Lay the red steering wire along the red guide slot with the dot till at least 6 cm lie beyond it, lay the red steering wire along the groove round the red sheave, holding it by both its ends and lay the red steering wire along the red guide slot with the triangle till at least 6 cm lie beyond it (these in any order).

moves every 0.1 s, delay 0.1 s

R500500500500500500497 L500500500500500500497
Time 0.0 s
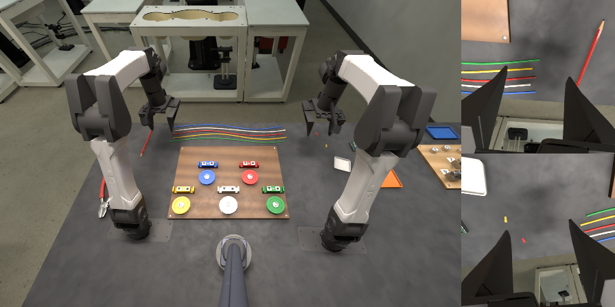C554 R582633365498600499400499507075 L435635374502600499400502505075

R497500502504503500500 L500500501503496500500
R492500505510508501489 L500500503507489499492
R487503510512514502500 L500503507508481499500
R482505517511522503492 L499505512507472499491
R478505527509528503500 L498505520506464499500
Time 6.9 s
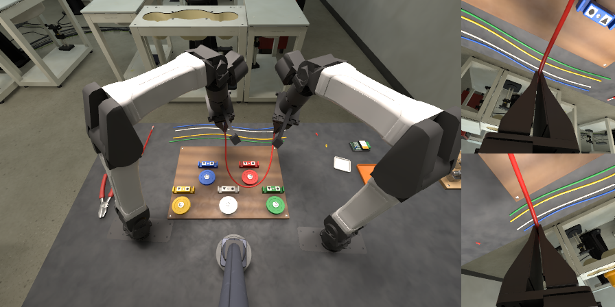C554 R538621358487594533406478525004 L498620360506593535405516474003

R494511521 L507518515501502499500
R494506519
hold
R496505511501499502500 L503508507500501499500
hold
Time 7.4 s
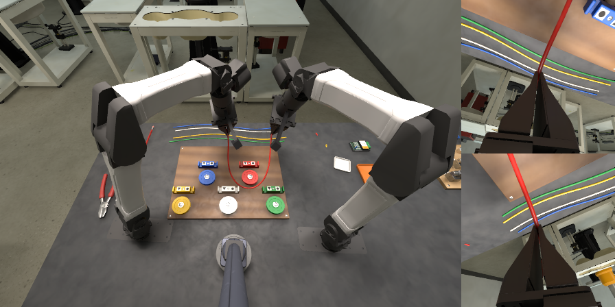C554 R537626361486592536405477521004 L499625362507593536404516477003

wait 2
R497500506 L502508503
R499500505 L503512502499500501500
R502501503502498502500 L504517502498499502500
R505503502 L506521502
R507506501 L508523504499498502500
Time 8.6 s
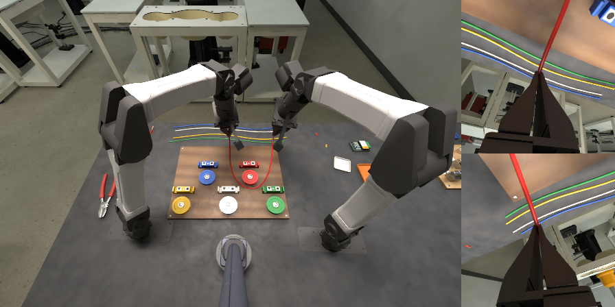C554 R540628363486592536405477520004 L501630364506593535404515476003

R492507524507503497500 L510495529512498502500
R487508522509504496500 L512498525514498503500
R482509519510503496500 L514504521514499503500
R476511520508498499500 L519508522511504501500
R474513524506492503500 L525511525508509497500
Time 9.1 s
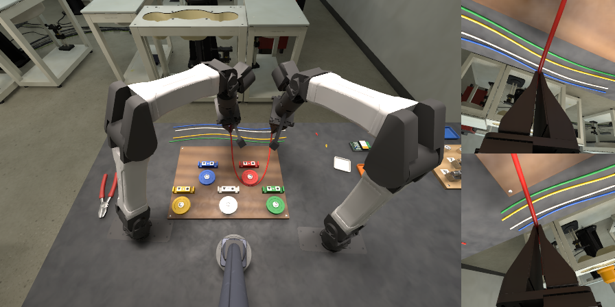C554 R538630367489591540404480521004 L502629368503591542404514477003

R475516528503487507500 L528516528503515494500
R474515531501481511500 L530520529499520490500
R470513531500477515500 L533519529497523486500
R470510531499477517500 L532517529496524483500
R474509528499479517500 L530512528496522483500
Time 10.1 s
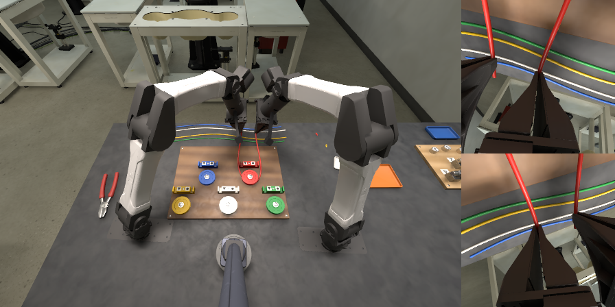C554 R526641378463589527407463495004 L514641380529591531404529504003

R493498515502496505500
L505499514
hold
hold
R500487514506503505500 L502487514505497494500
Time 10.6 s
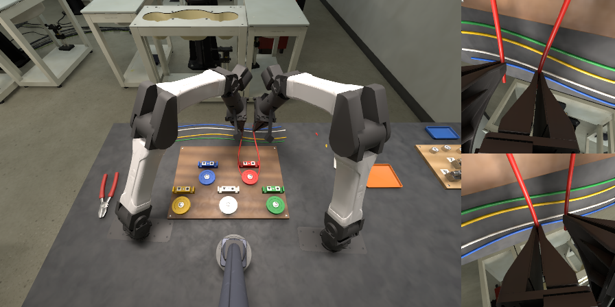C554 R524641380459588524409460492004 L515641381533590528406532507003

R504480513507507506500 L499477511507493490500
R510477502504512508500 L493472498505488487500
R516475487501516509500 L485467483502484485500
R521474473499520509500 L478464470500481484500
R524475463497522508500 L475465463499479485500
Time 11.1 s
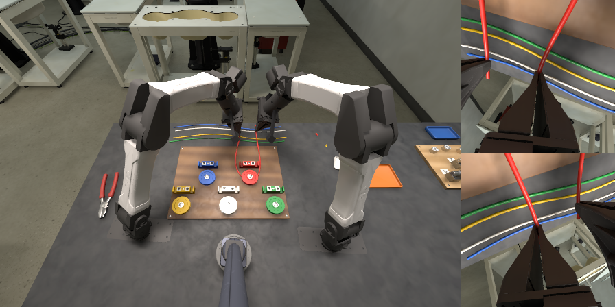C554 R528640379459587528410457499004 L510640378535589530407536500003

R523477461497522506500 L477470462501479486500
R524479463498522504500 L479475464502480489500
R522476467501517501500 L484471470503485492500
R521472472503511499500 L489463478506491495500
R517469478504504498500 L496458484507498496500
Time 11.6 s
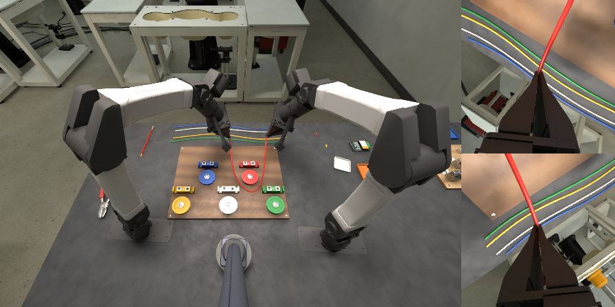C554 R536633365461585534414453518004 L501631364537585537413545482003

R513471483504499498500 L498462487505502498500
R508484493502497499500 L498479495501503499500
R503494504501496499500 L500494504
R501497509 L502499509
R499496511
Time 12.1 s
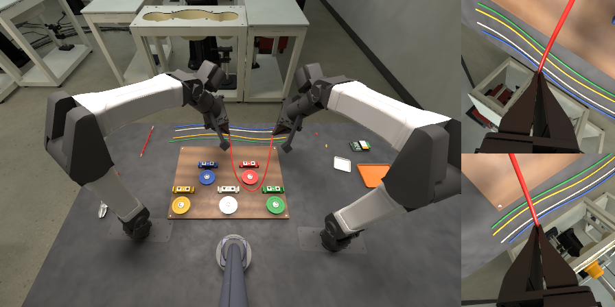C554 R538626362462584538413453516004 L500622362540582541414549485003

hold
R499499505501499501500
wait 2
R498503506501500501500 L503500506
R497508506501501500500 L502502508
R496514506500501500500 L502503511501502498500
R496518506499501500500 L503503513
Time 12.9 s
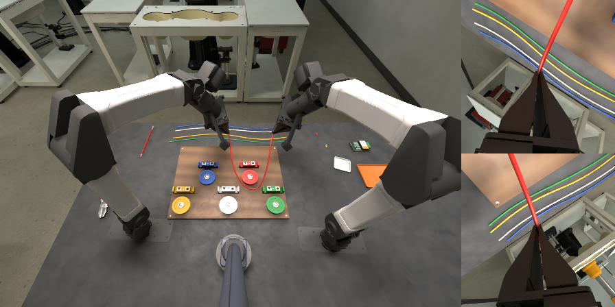C554 R538626363462584538413453515004 L500624363539583540413548485003

R497514509499501500500 L504502514
R498508512500500500500 L505500514
R498502513 L506497512502502497500
R498498512503500501500
hold
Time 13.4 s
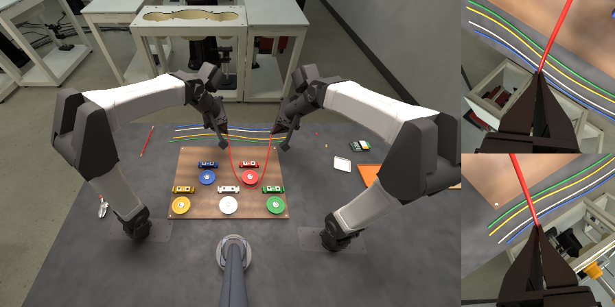C554 R538629365462584537413454516004 L499626365538584539413547484003

L507493509
R498495510
R499495508502500500500 L505494507502501498500
R500496506 L503495505501501499500
R502496505501499499500 L501496504500501500500
R503496504500500499500 L499496504499501501500
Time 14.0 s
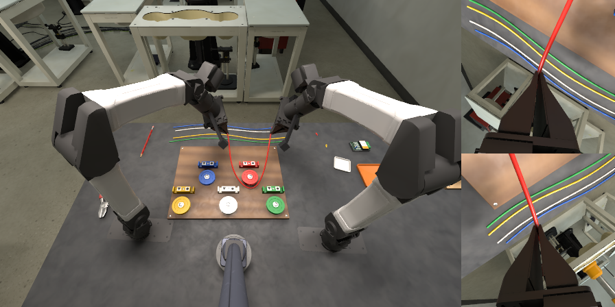C554 R537629365462584538413453515004 L499626365538584539413547484003

R503495505 L499496505
R503495507500500499500 L499496506
R503495512502500499500 L500497511501500501500
R502496517503500498500 L502497515504499501500
R498498518506501499500 L506500518507499501500
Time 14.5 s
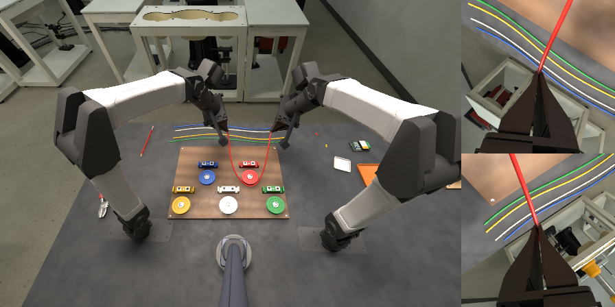C554 R538627367462584539413453515004 L499625367538584540413547485003

R494501517508501499500 L510502521510500501500
R490512514508498498500 L518501525512502501500
R486522514506495497500 L524500527513504500500
R481528513502491497500 L527506525508509501500
R476530513497487497500 L527512521502513501500
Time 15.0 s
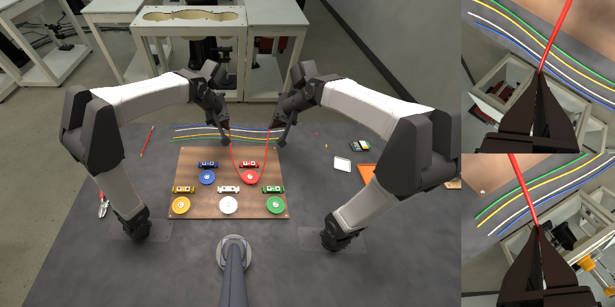C554 R535627370462581543412453511004 L501627370537582544412546488003

R473528515494484498500 L527518520496516501500
R469519519493481499500 L526524517490518501500
R468509521494481501500 L525526513488518501500
R471506518495482502500 L521525512488516501500
R479507514495485502500 L514518512490513500500
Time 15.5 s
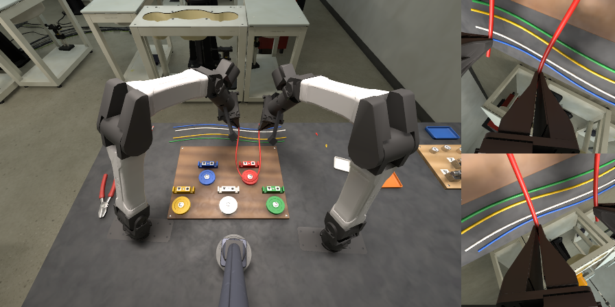C554 R527636378459585533410456500004 L511633378541584535410544499003

R487508509495489502500 L510511512493510499500
R492506508495492503500 L507504512496507498500
R495503509497495503500 L504500512
R497500509 L503499509
hold
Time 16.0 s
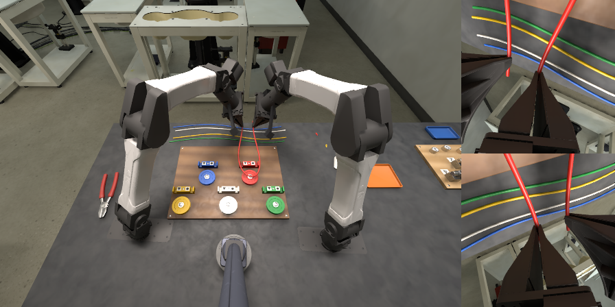C554 R523638383455585527411455493004 L514636383544585528411545504003

L501503502
hold
hold
R501493499499500501500 L499493500499500499500
R504479499500502501500 L496478500500499499500
R509462497502504501500 L491460497501496498500
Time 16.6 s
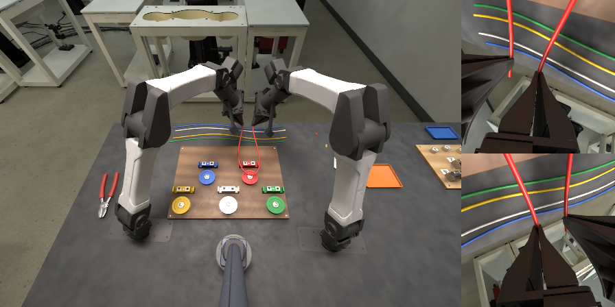C554 R523637383454585526411454492004 L514635384545585528411545505003

R515444494503507501500 L485441494503493498500
R523438485504512501500 L477436484504489497500
R531440474504516501500 L469437472505485497500
R537454461503520501500 L465448459505482497500
R540478448500522500500 L462471448503480498500
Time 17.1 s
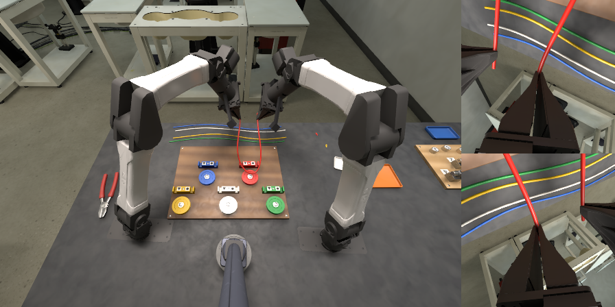C554 R528624381455583533412453497004 L510621380544584532412547501003

R535503444496520500500 L469495450501481499500
R524518451496516499500 L479512458500484499500
R513521466 L491519471
R505518483 L498518487
R500511500504504501500 L503511502
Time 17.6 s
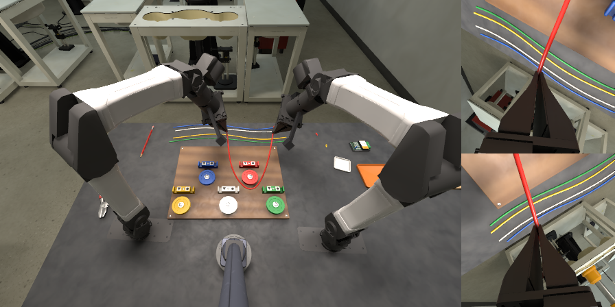C554 R538625360462586534412455515004 L498621361537585536412545486003

R496504514506502502500 L507504513505497495500
R495499521507500503500 L509498518
R495496524 L510496520505500495500
R495497521504499502500 L509498517
R495498518 L507500514502501497500
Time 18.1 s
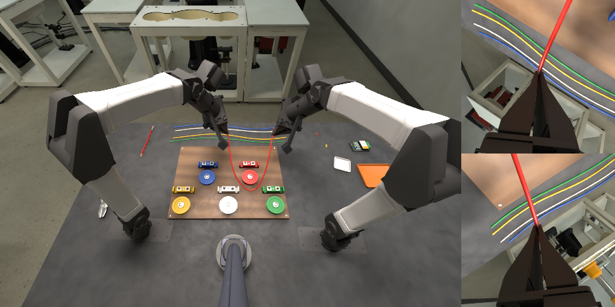C554 R538627362462584538413454515004 L499623363539583539413547485003

hold
hold
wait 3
R498496510 L506495510
R498497513 L506496512
R498498516503499502500 L506497515
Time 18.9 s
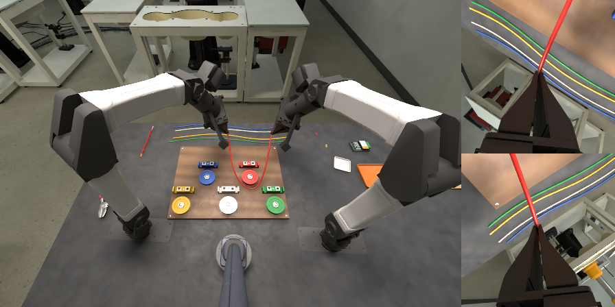C554 R538627364462584538413454515004 L499625364538584539413547484003

R498499519 L506498519503501497500
R498499522505500502500 L506498522505501498500
R497498523506500501500 L506497524506500499500
R494497521508500501500 L509497523509500500500
R490496519510500500500 L513497523511500501500
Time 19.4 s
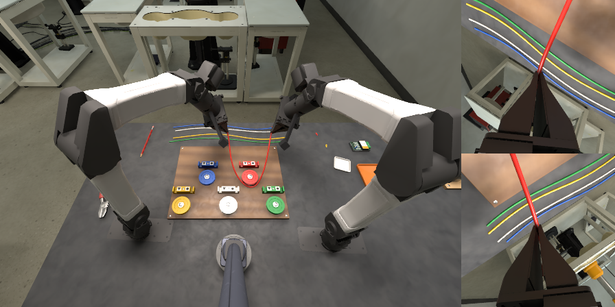C554 R538629367462584538413454516004 L499626367538584540413547484003

R485499521511497499500 L518498523512502501500
R480503524510494498500 L523501523511505501500
R476511523505490498500 L526508522506510501500
R475519522500486498500 L527514522500513501500
R473521521496484498500 L526520521495516502500
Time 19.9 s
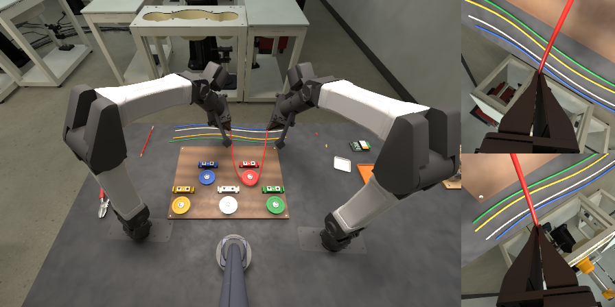C554 R534629370461582542412453509004 L503628370537582543412546489003

R472520518493482499500 L526523518491518502500
R471517514492481500500 L523523513489518502500
R473514511492483501500 L518520511489516501500
R480511509493486502500 L512514511491512500500
R487507509495490502500 L508508511494509498500
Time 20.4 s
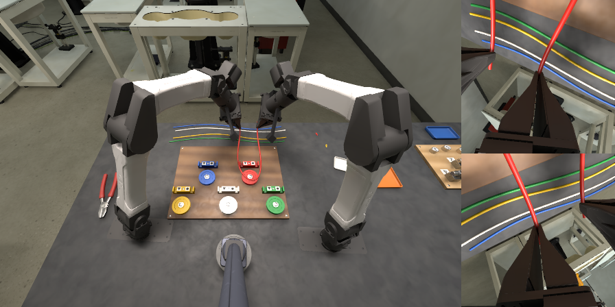C554 R526636379457585532410456498004 L512635379542585533410544501003

R493503509 L505503511
R497501510498495503500 L504501510
R498500508499497502500 L503500509498503498500
hold
hold
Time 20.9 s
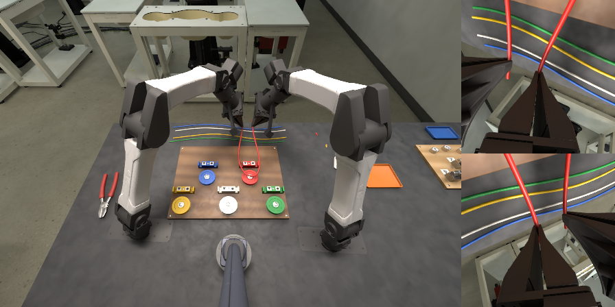C554 R523637383454585527411455493004 L514636383544585528411545505003

hold
R501488500499499502500 L499490499498501499500
R504473500500500502500 L496475497499499498500
R509456495501501503500 L491457493500498496500
R515445488502502504500 L485443487500497495500
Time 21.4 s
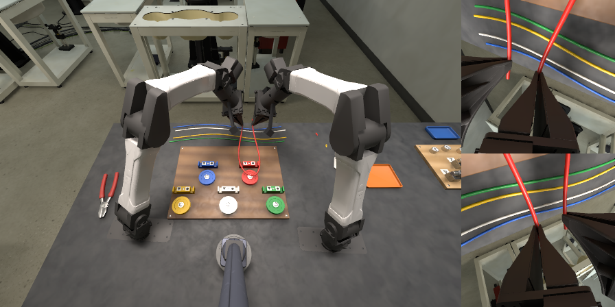C554 R523635383454585527411455493004 L514634383545585527411545505003

R524447473501503505500 L476440476500495493500
R532452457499503505500 L470440465501495492500
R537464445497504505500 L464452455500494491500
R541484435494504505500 L459473446497494493500
R542499431491504505500 L459492446496494494500
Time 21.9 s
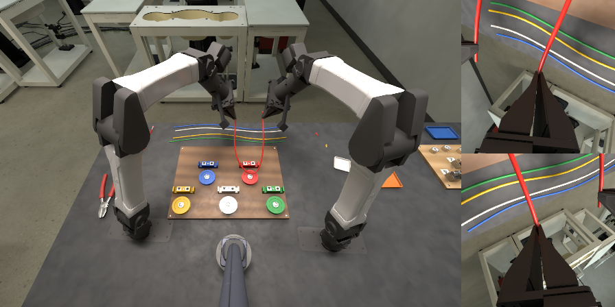C554 R533621376453582532413452496004 L504619375547583531413549501003

R541506433490503505500 L461501451496494494500
R536506442492502505500 L467502459498495493500
R530504455496502505500 L474500469500496493500
R520507473498500504500 L484503483501498494500
R512512487 L493510494500499495500
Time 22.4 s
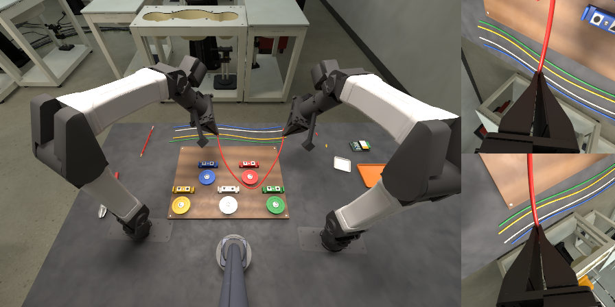C554 R547623357453584528414449507004 L490620357547584529414550493003

R505516498499498503500 L499516502499500497500
R501517505 L502519505499501499500
R500514507 L503516505
L504513505499502499500
hold
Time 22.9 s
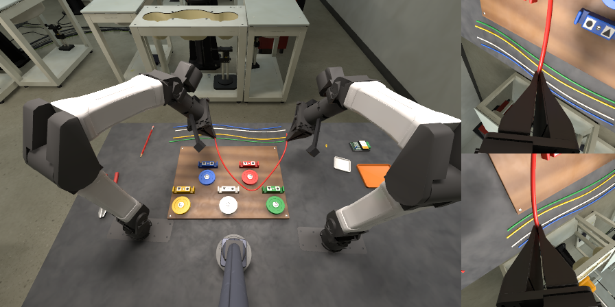C554 R549627355452583527415448508004 L488624357548583529415552493003

hold
R499506502
L501506500
R499507503497498503500 L502507503498502498500
R497510506494498504500 L503508507496503495500
R496514511490498506500 L504512513492504492500
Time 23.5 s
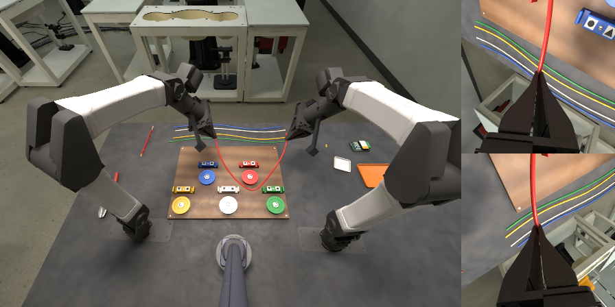C554 R549627356451583527415448507004 L489625358548583528415552493003

R495516517487497508500 L503516519488504490500
R495515521488497508500 L504516524488504490500
R496514521490498508500 L506512526492504490500
R496513517493498506500 L507508522
R497511514496498505500 L506507514498504493500
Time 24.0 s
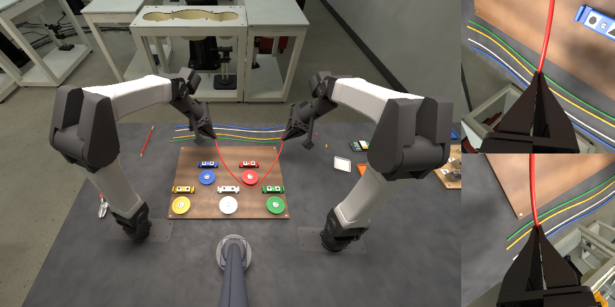C554 R548634363446583516418445513004 L488632364553583517418555485003

R497507513499499504500 L505507509499503495500
R498505513502499503500 L504507508
R499502513 L504506507501502497500
hold
hold
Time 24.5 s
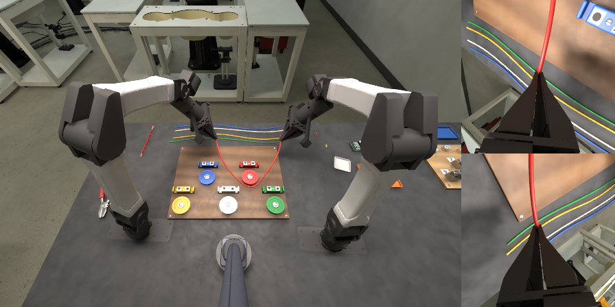C554 R548637365445583513419444514003 L488635365555582514419557485003

L502503504
hold
R500500510 L502503504
R500500513504499502500 L503504506
R500501515 L504504509501501498500
R500503516 L504504512502501497500
R500504517 L505503515503501497500
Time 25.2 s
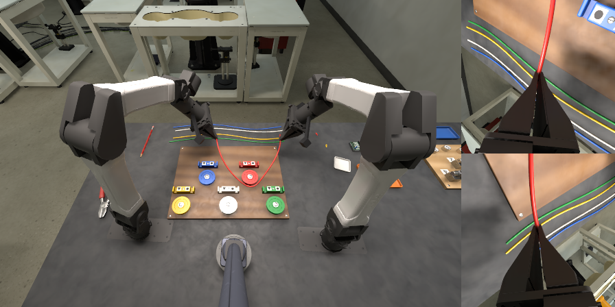C554 R548638366445582513419444514003 L488636366555582514419557486003

R500506516 L505501518504501497500
R500507515 L505502518
R500507515 L505502518504502497500
R499507516503500502500 L504503518
R498506517 L504503518504501497500
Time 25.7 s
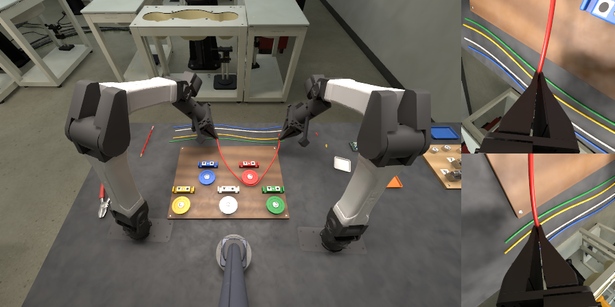C554 R548640368445582513419443514003 L489638368555582514419557486003

R494504520504502503500 L507503519505500497500
R488500522505503504500 L512500522506498497500
R481495524507504504500 L520497526508496496500
R472490524510504503500 L529494529510495497500
R464483525514503502500 L538491531512495497500
